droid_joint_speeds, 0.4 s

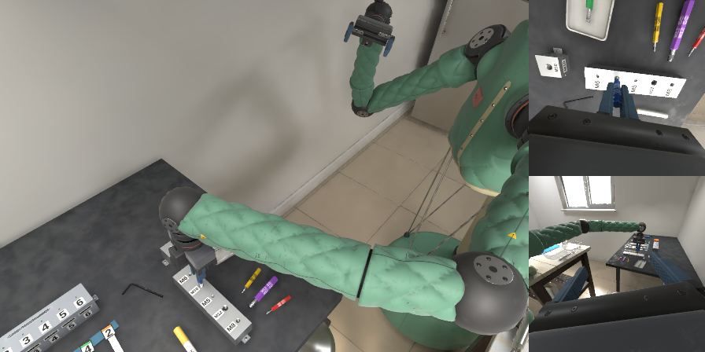R joints 39 25 -9 144 -95 70 -9, 513 -55 365, 23 97 -7, 95 -21 22, 110. L joints 95 59 -96 76 93 -88 65, 876 583 87, 0 0 -100, -75 66 0, 11. Torso joints 590. Camera 661 1010 798, 11 -73 -68, -99 -14 -1

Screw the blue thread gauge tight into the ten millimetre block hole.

[0.01, 0.00, 0.00, 0.00, 0.00, 0.00, 0.01, 0.00, -0.02, 0.00, 0.04, 0.00, -0.02, -0.02, -2.07, 0.92, -0.005]
